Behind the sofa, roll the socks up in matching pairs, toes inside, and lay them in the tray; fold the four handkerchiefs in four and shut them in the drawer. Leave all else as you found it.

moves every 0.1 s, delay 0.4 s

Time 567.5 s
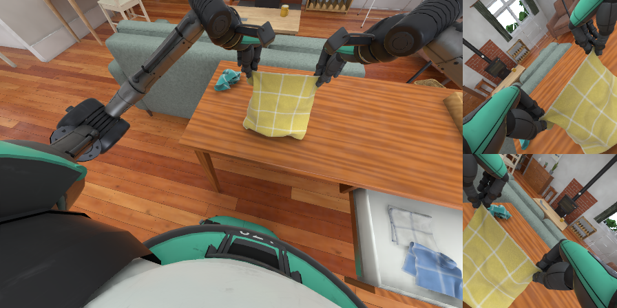C561 R559574348499599514490486598000t514542625i520552626m504550626r488546622l472549609e614554253 L513574360508599512442514420000t513460625i521449626m504452626r488453621l473451609e425567303 E515554

R504500517501500500500 L504500517501500499500
R505500517502500500500 L504500517
R505500515 L504499516501500499500
R503499509 L503499509
L501499503501500500500
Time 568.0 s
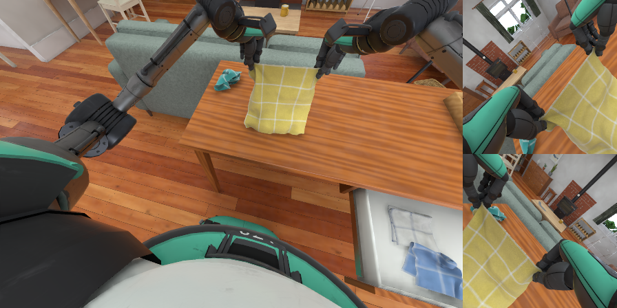C561 R561574357498599515489485598000t514542625i520552626m504550626r488546622l472549609e611554257 L515574369510599513442516420000t513460625i521449626m504452626r488453621l473451609e429566306 E515554

hold
hold
hold
hold
hold
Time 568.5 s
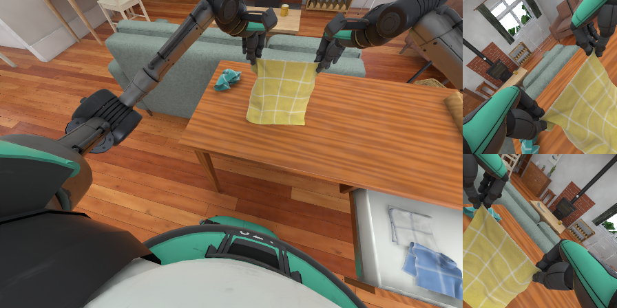C562 R563574363498599517489483598000t514542625i520552626m504550626r488546622l472549609e608554260 L517574375510599513442517420000t513460625i521449626m504452626r488453621l473451609e432565307 E515554

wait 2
R502505506501499501500 L501505503501499499500e499499499
R504510511502498501500 L502511507501498499500
R505513514502498500500 L503514510501498499500
R505514514502498500500 L504514510501498499500
R504513514502498500500 L503513510502497499500
R504512513502498500500 L503513509502497499500
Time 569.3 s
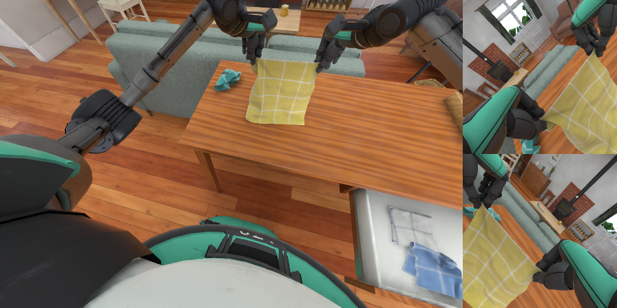C561 R563575364498598517489482598000t514542625i520552626m504550626r488546622l472549609e608554260 L517575376511598515443518420000t513460625i521449626m504452626r488453621l473451609e432565307 E515554

R504512513502498500500 L503513509502498499500
R504512513502498501500 L503513510501498499500
R505512513502498501500 L503513511501498499500
R504512513502498500500 L503513511502498499500
R504513513502499500500 L503513510
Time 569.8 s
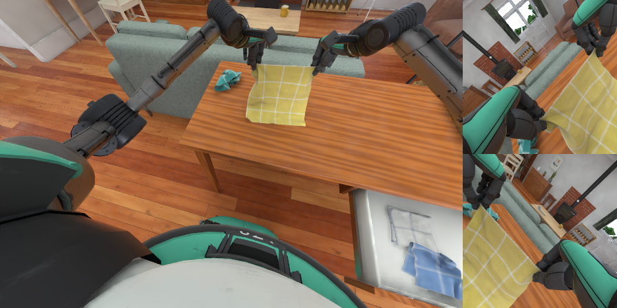C561 R565582371497598520485480597000t514542625i520552626m504550626r488546622l472549609e605556262 L518582381511598517446521418000t513460625i521449626m504453626r488453621l473451609e434567306 E515554

R504513513502499500500 L502513510501499499500
R504512513502499500500 L502512511502498499500
R504512514502499500500 L502513511502498499500
R504513514502499500500e492500507 L503513511
R503513513502499500500e492500507 L503513512502499499500
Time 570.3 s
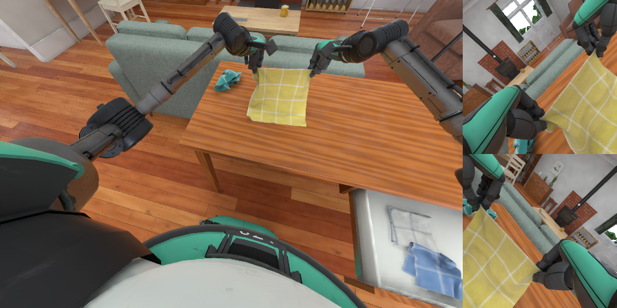C561 R568590379495597523482477596000t514542625i520552626m504550626r488546622l472549609e601558265 L520590387512597520450523417000t513460625i521449626m504453626r488453621l473451609e438569306 E515554

R504512513502499500500e490501508 L503512512502499499500
R503511512502499500500e489501508 L502512511501499499500
R502507507 L501507507501499499500
hold
hold
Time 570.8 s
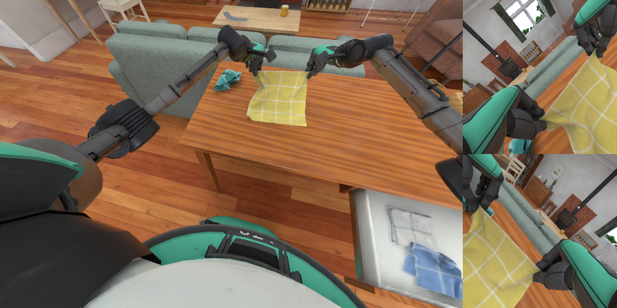C561 R569597386494597525480474594000t514542625i520552626m504550626r488546622l472549609e597559269 L522597393513596523452526416000t513460625i521449626m504453626r488453621l473451609e442570305 E515554

hold
R500500500
hold
hold
hold
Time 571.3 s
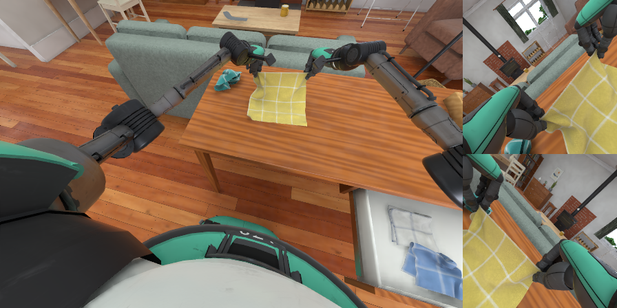C561 R570600390494596527479472594000t514542625i520552626m504550626r488546622l472549609e594559271 L522600397514596524453528416000t513460625i521449626m504453626r488453621l473451609e444570306 E515554

hold
R501499491502500501500 L500499490502500499500
R501498482504500501500 L500498482503500499500
R501498477504500501500 L500498478503500498500
R500498478504500501500 L500498479503500498500
R500500479504500501500 L500500480503500498500
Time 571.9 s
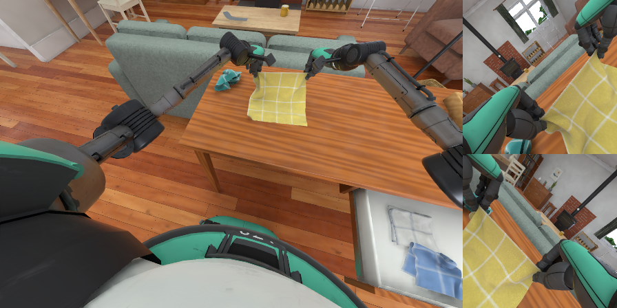C561 R570600390494596527479472594000t514542625i520552626m504550626r488546622l472549609e593559271 L522600397514596524453528416000t513460625i521449626m504453626r488453621l473451609e444570305 E515554

R499501481503500502500 L499500481503500498500
R499501482503499502500 L499501482503500498500e487507491
R499502483504499501500 L498502483504500498500
R498506484504500501500 L498506484504500498500
R497511485504500501500 L497511485503500498500
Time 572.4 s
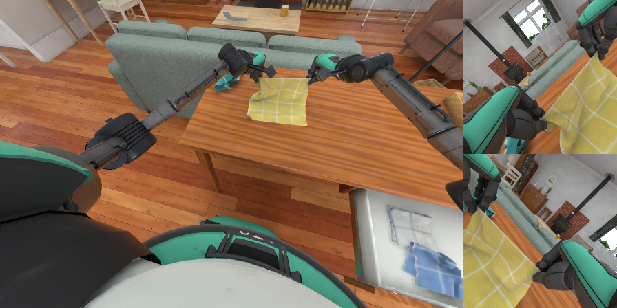C561 R570599380493594534480465591000t514542625i520552626m504550626r488546622l472549609e603564260 L523599387517594530454534418000t513460625i521449626m504453626r488453621l473451609e437576301 E515554

R498514485504500501500 L497514486503500498500
R498516485504500501500 L498516486504500498500
R498517486504500501500 L498517486504500498500
R498517486504499501500 L497516486504500498500
R497516486504499501500 L497515486504500498500
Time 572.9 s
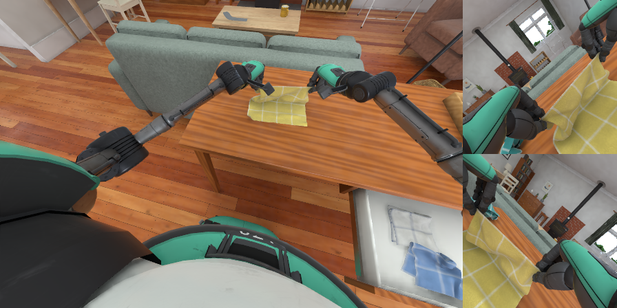C561 R570602371491591541480458589000t514542625i520552626m504550626r488546622l472549609e608568250 L522602378520591536456541421000t513461625i521449626m504453626r488453621l473451609e431581295 E515554

R498514486504500501500 L497515485504500498500
R497514485504500501500 L498514485504500498500
R498514485505500501500 L498513486503500497500
R497514485505500501500 L498513486503500497500
R497514486504500501500 L497514486504500498500
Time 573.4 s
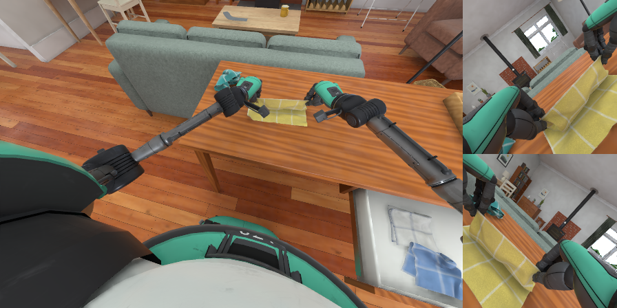C561 R569609365489588547481452586000t514542625i520552626m504550626r488546622l472549609e608574241 L521609372523588542457548423000t513461625i521449626m504453626r488453621l473451609e427588286 E515554

R497514486504500501500 L497514485504500498500
R498513487504500501500 L498513487504500498500
R499508491 L499508492
R500502497501500500500
hold
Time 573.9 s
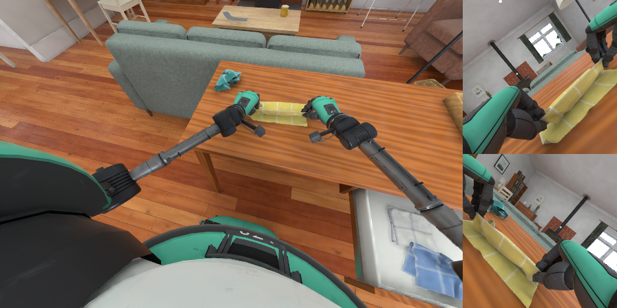C561 R568617356487583554482444581000t514542625i520552626m504550626r488546622l472549609e606581231 L520617363527583548459555427000t513461625i521449626m504453625r488453621l473451609e425593276 E515554

L500500500
R500500500
hold
hold
R500499499r500501500 L499499499t504480492m501505497r500499500
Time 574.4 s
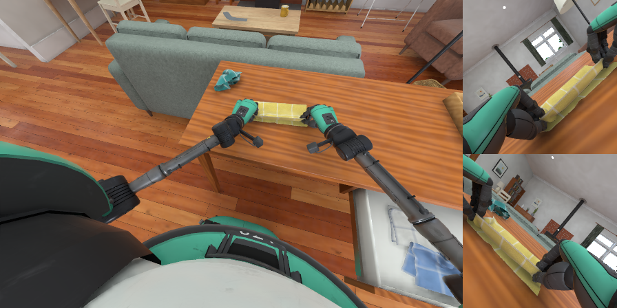C561 R567621353487581558483441579000t514542625i520552626m504550626r488546622l472549609e603584226 L519621360528581551460559429000t513461625i521449626m504453625r488453621l473451609e425596270 E515554

R500499497t502514495i500492497m500498498r499506500l499505501 L498498498t504487495i500506498m500499499r499495501l498496500
R500498495500499499500t501497499i501507501m500510500r499512500l499511501 L497497496t503502499i500493500m500490500r500490500l498487501
R500497494t501486499i501513500m500515500r499519500l500518501 L498496494500500499500t502512500i500486501m500485501r499481500l498482500e494498500
R499495493t501483499i500515500m501514500r500515500l500514500 L499496493t501514500i499483499m500481501r500485500l500486500e494498500
R499495493i500514499m500511499r501510500l501507499 L499495493m500487500r500489500l501493499e495499499
R498495493499500500500t500494500i500505499m500505499l501505499 L499495493t500505500i500494499m500494499l502496499e496499498
R498494494 L499495493499501501500i500499500e496498499
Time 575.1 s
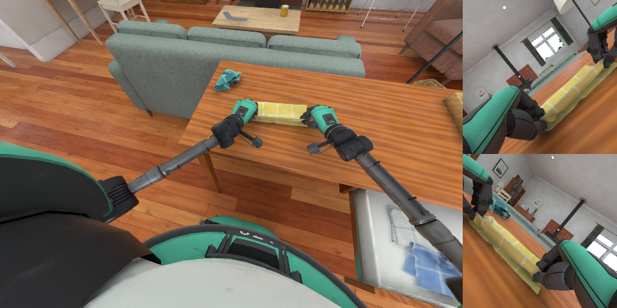C561 R567621352487581557482441579000t514542625i521553626m504551626r487552622l471554610e604584225 L519620359528581551460559429000t514461624i522448626m504450625r487449622l471446610e424596269 E515554

R499494494499500500500 L499494494r500499500e497498500
R500495494 L499494494499500501500e497498501
R499494495499500500500 L499494494
R498493495 L499493495499500501500
R498492495498500500500 L499493495
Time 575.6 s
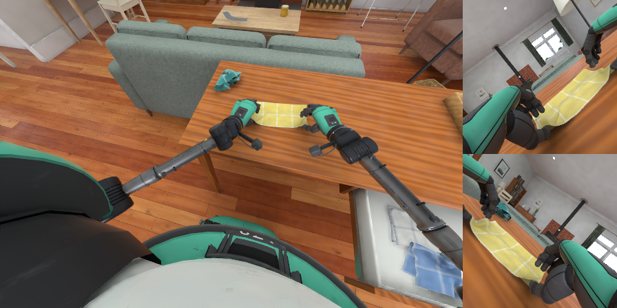C561 R567618348487581557482442579027t515526624i521568625m504567625r488567622l473569609e605583222 L518618355529581551460558429027t515474624i521432625m504432625r487433622l473431609e421595269 E515554

R499493495 L500493496499500500500
R500495497 L500496497499500500500
L500498499
hold
hold
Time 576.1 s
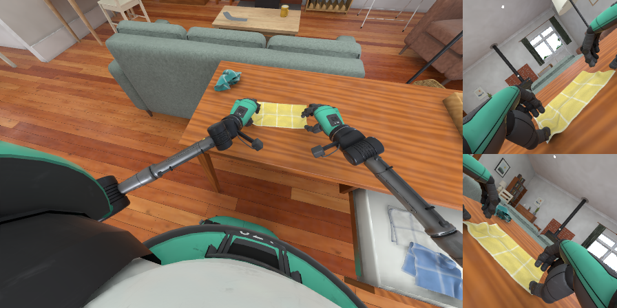C561 R566615345487582555482443580027t515526625i521568625m504567625r488568622l473570609e607582220 L518615353528582550459557428026t515474624i521433625m504432625r487432622l473431609e420594269 E515554

R510491495495497498500 L493491501496504503500
R521482489490493496500 L486483502491508506500
R528477486488492496500 L484479503490511508500
R529478485487493496500 L484481502489511508500
R528478485487493496500 L483481502489511508500
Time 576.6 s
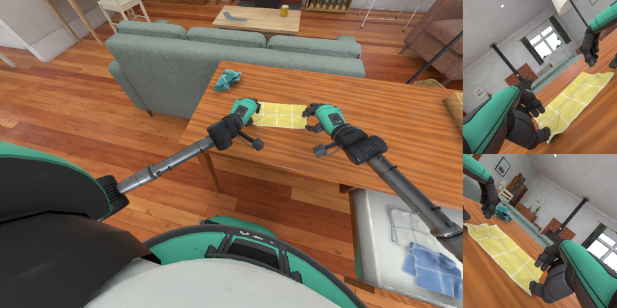C561 R566614344487583554481445581026t515526625i521568625m504567625r488568622l473570609e608581220 L517614352528583548459555428026t515474624i521433625m504432625r487432622l473431609e419594270 E515554

R525479486488493497500 L484481502490510507500
R516486491492495498500 L490488501493506505500
L496495500497503502500
hold
R500499500
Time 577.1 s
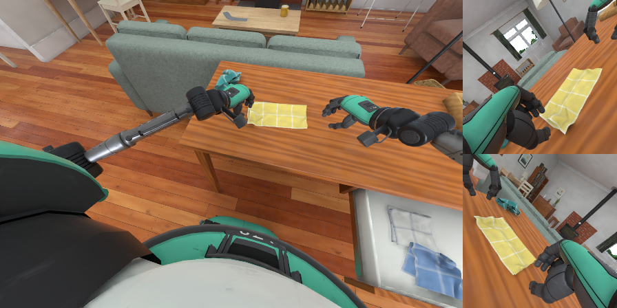C561 R579604338488593535467463587026t515526625i521568625m504567625r488568622l473570609e624555222 L510605352523593529441537428026t515474624i521433625m504432625r487432622l473431609e407578283 E515554

hold
hold
B502500500
B509500500
B519500500
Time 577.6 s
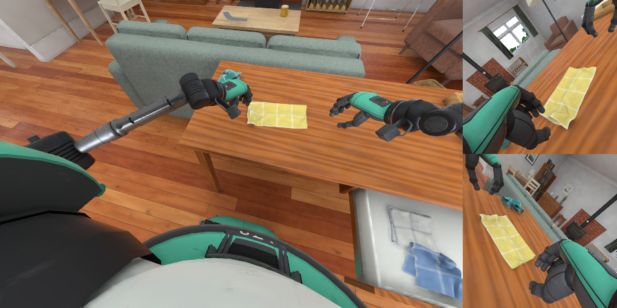C561 R583601335489595528463470588026t515526625i521568625m504567625r488568622l473570609e625550221 L507602352521595522435531430026t515474624i521433625m504432625r487432622l473431609e405573287 E515554

B527499500
B531499501
B531500501
B528500500
B521500500
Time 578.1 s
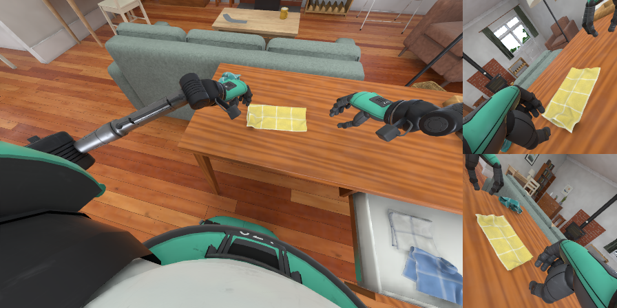C561 R583600335489595529463469587026t515526625i521568625m504567625r488568622l473570609e625550221 L507601353521595523436531430026t515474624i521433625m504432625r487432622l473431609e405573286 E515554

B512500500
hold
hold
hold
hold
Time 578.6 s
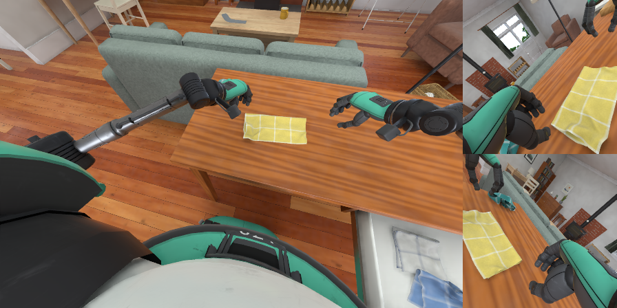C562 R583601335488595528463470588026t515526625i521568625m504567625r488568622l473570609e625550220 L507602352521595522435530430026t515474624i521433625m504432625r487432622l473431609e405573285 E515554

R500501501
hold
hold
L501499499500501500500i500499500r500499500l500499500
R500496499499499500500 L509500498499507502500t500505500i500495500m500495500r500495500l500495500
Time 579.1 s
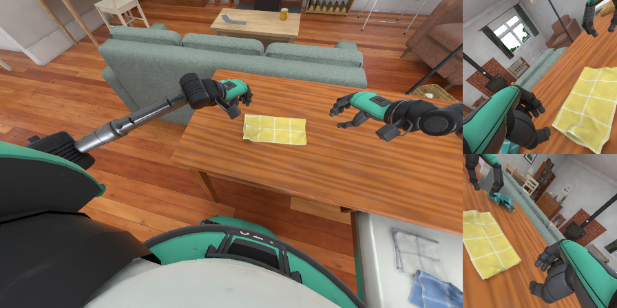C561 R583600335489595528463469588026t515526625i521568625m504567625r488568622l473570609e625550221 L507602352521595523435531430026t515474624i521433625m504432625r487432622l473431609e405573287 E515554

R501493499498499499500 L518501497498513504500
R502492498497499499500 L522501496497516504500
R502492497497499499500 L522502496497516504500
R502491497497499499500 L522503496497516504500
R501491497497499499500 L521504496497516505500
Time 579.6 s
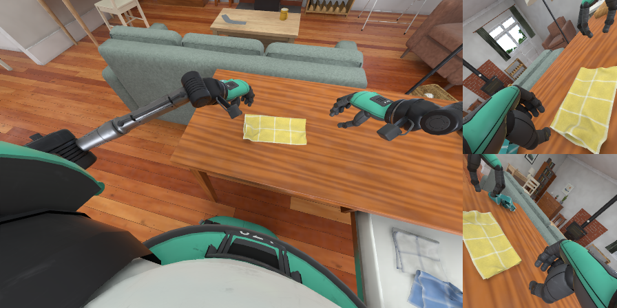C561 R583600335489596527462470588026t515526625i521568625m504567625r488568622l473570609e625550221 L509602352520596520430529434031t515476624i521430625m504430625r487430622l473428609e406572288 E515554

R501491496497499499500 L520504497497516505500
R502491496497498499500 L520504497498516504500
R502491496496498498500 L520505497498516504500
R501490496496498498500 L520506497498516504500
R501490496496498498500 L521507497499517504500
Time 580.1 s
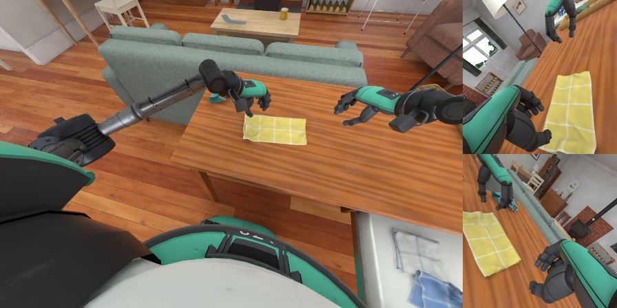C561 R584596333490597522460475588026t515526625i521568625m504567625r488568622l473570609e625548221 L520604350517598510413520454036t515479624i521428625m504427625r487427622l473426609e416570297 E515554

R501491495496498498500 L521510497500517504500
R501491495495498498500 L520512497500516504500
R502490494495498498500 L517515498500516505500
R503489492494497497500 L512522498500516505500
R504489491494497497500 L508526499500514504500
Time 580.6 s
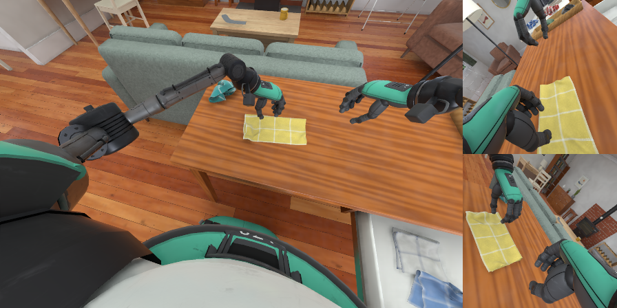C561 R585591331493599515456484588026t515526625i521568625m504567625r488568622l473570609e626546222 L532608348510600502402510485036t515479624i521428625m504427625r487427622l473426609e429569303 E515554

R503493494496498498500 L503518499500509502500
L501506500
R500499499
hold
L500500499
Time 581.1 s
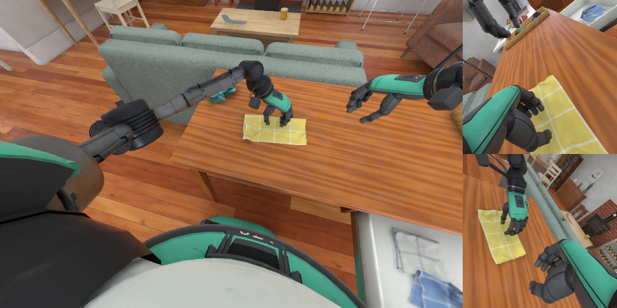C561 R586586327497600505451494587026t515526625i521568625m504567625r488568622l473570609e626545223 L538618347502600499401502512036t515479624i521428625m504427625r487427622l473426609e444569306 E515554

L501505498
L502508498
L502506498
L501502499501499500500
hold
hold
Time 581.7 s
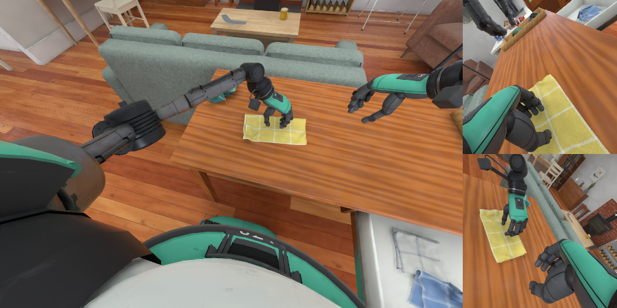C561 R587585326498600505451495587026t515526625i521568625m504567625r488568622l473570609e626544223 L539620346502600500401502514036t515479624i521428625m504427625r487427622l473426609e445570306 E515554

hold
L500500500
L500502500
L500503500
L500503500
L500503500
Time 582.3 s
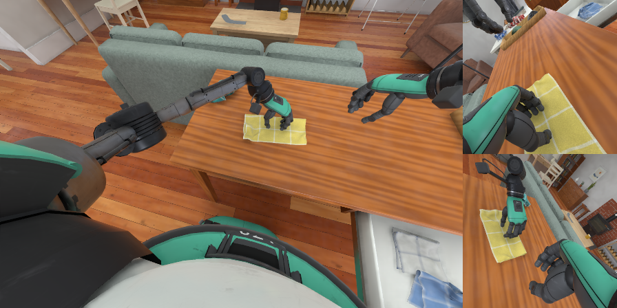C561 R587585326498600505451495587026t515526625i521568625m504567625r488568622l473570609e626544223 L539621346502600500401502513036t515479624i521428625m504427625r487427622l473426609e445570305 E515554

L500503500
hold
hold
hold
Lt500494500i500505500m500505500r500505500l500505500
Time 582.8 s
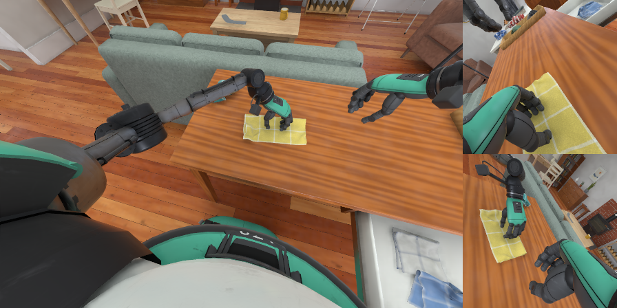C561 R587585326498600505451495587026t515526625i521568625m504567625r488568622l473570609e626544223 L539623346502600501401502513036t515479624i521428625m504427625r487427622l473426609e446571305 E515554

L499503500
Li500505500r500505500l500505500
Lt500494500i500505500m500505500r500505500l500505500
Li500505500r500505500l500505500
Lt500494500i500505500m500505500r500505500
Lt500494500i500505500m500505500r500505500l500504500
Lt500494500i500505500m500505500r500505500l500504500
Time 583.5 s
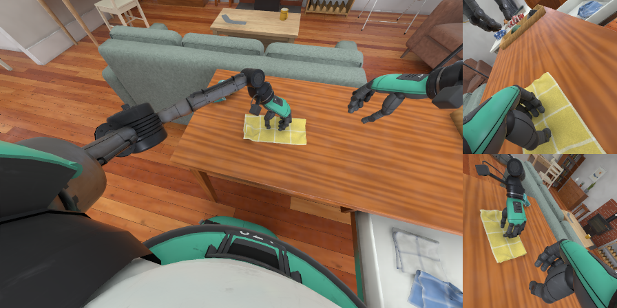C561 R587585326498600505451495587026t515526625i521568625m504567625r488568622l473570609e626544224 L539623346502600501401501513028t515476625i521432625m504432625r487432622l473430609e446571305 E515554

Lt501493499i500505500m500505500r500505500l500504500
Lt501492499i500506500m500505500r500505500l500504500
Lt501492499i500506500m500505500r500505500l500504500
Li500506500m500505500r500506500l500504500
Lt500498499i500508499m500505500r500506500l500504500
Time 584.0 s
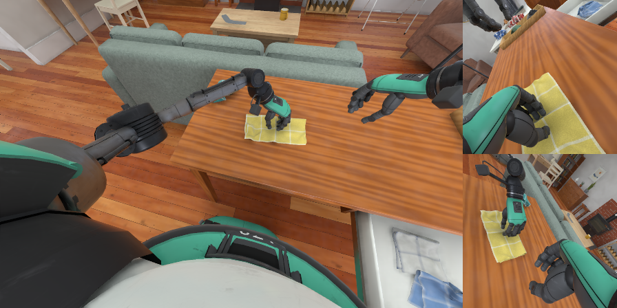C561 R587585326498600505451495587026t515526625i521568625m504567625r488568622l473570609e626544223 L539623346502600501401501513017t514471625i521440626m504439625r487440622l472437609e446571305 E515554

Li500504499m500506500r500506500l500504500
Lm500506499r500505500l500504500
Lm500506499l500505500
L499504500t501490498i500508498m500501499l500505500
Lt503480494i499513496m501503498
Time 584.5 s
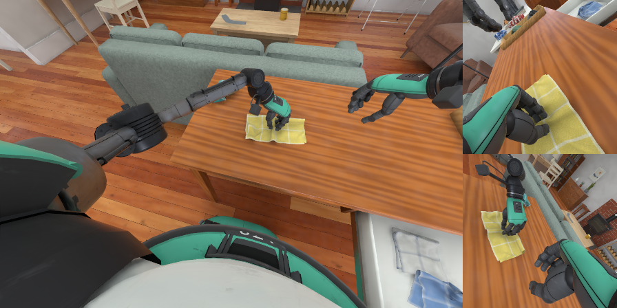C561 R587585326498600505451495587026t515526625i521568625m504567625r488568622l473570609e626544223 L539623346502600501401502513008t515468625i521445627m504446626r487448622l472443609e446571305 E515554

Lt504471489i498518493m501505496
Lt505472488i498517492m501506496
Li499516493m500506497
Lt506475490
hold
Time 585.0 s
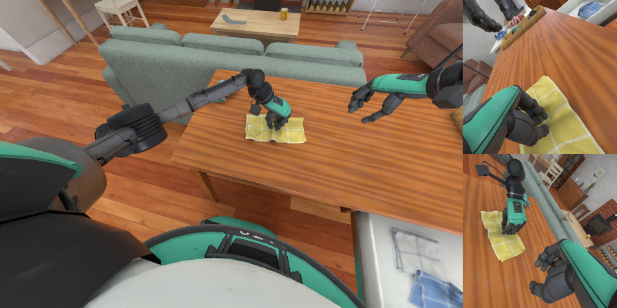C561 R587585326498600505451495587026t515526625i521568625m504567625r488568622l473570609e626544224 L539623346502600501401502513002t513466624i521448626m504451625r487453622l472450609e446571305 E515554

L499504499t505476490m501507497
Lt505476490m501508497
Li496515493
hold
Lt505476490
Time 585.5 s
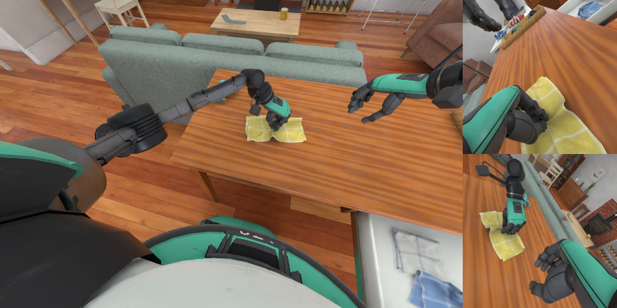C561 R587585326498600505451495587026t515526625i521568625m504567625r488568622l473570609e626544223 L539623346502600501401502513000t513461623i523451625m504451624r487453622l472451609e446571305 E515554

Li496515493
hold
Lt505475489
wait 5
L500498500t505477490
L499496500499500501500t505478491i497514494
L500494501
L500493501499500500500t505479492
L500491500
